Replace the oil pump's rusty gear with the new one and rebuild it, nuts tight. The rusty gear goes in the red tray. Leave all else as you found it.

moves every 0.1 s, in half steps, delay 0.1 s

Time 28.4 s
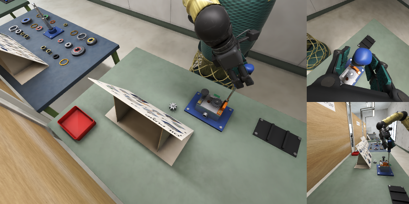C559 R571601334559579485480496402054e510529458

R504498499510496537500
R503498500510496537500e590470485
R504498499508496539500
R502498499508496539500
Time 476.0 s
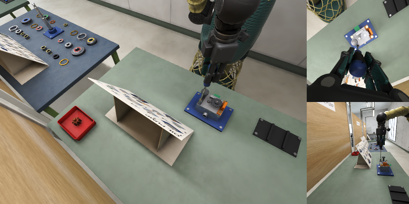C559 R543599337500600500495500400030e532522456

R500502500501602502500
R500504500502602503500e587486491
R501504502502604503500
R501504502501604502500e591494486
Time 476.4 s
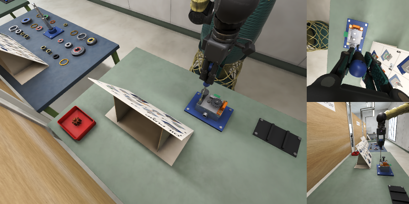C559 R543599337500600499426500433030e549517455

R501504502501602502500
R500504500503594500500
R502504499504560502500
R503504500502522503500
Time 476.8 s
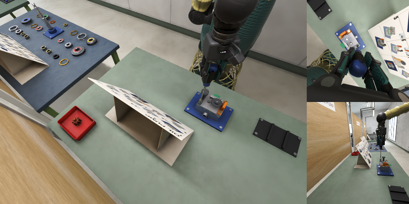C559 R543599337501600499400501502030e568517453

hold
hold
R500504500503498500511
hold
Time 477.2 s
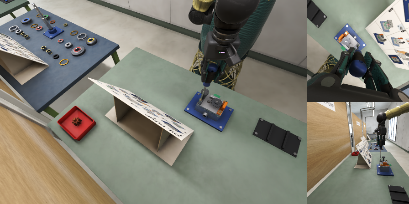C559 R543599337500600499401500512030e571517452

hold
hold
R502498499500492500500
R502498499500456500500
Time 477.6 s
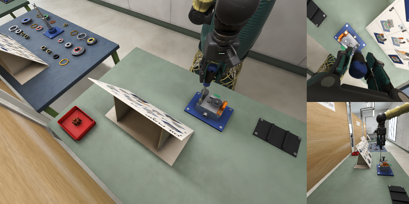C559 R543600337500600500401500512041e571517452

R500500500500418500500e431496513
R498500501500400500500
R498500501500396500500e411504513
R503498500500396500500
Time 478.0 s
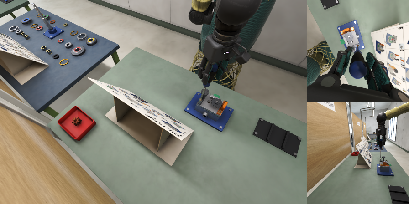C559 R543600337500600500408500462041e560517454

R502498499502396499500e413514509
R500500500502398499500
R500500500500398500500e416520504
R503500500500398500500
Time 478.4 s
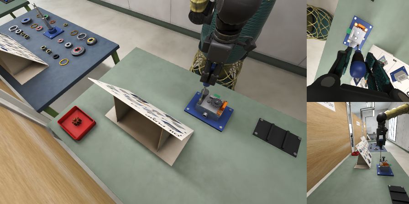C559 R543600337499600500462500408041e541519455

R500498500502398499500
R500500500502396499500e425534495
R500500500502396499500
R500500500502398499500e431536493
